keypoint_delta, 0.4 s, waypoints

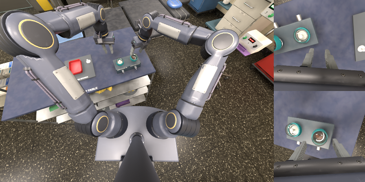R -5 485 504, -33 94 6, 78 24 57, 70. L -192 472 497, 0 100 0, -100 0 0, 30. Base. Camera 616, 0 92 39, 100 0 0

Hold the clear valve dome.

R492527501499499500500499500 B500500500
